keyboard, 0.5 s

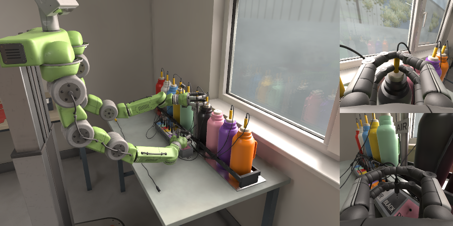R 76 685 1289, 33 2 94, 94 1 -33, 0, tips 19 -5 130, 18 5 130, -18 10 129, -18 -10 129. L 192 479 1316, 98 -8 -18, -19 -2 -98, 0, tips 19 6 142, 18 -5 143, -18 -11 144, -18 12 145. Base. Camera 791, 0 39 92, 100 1 0

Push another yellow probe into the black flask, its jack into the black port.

R> a1 f9 s2 L> thumb 0 9 5 index 0 -14 8 middle 0 -12 7 ring 0 13 8
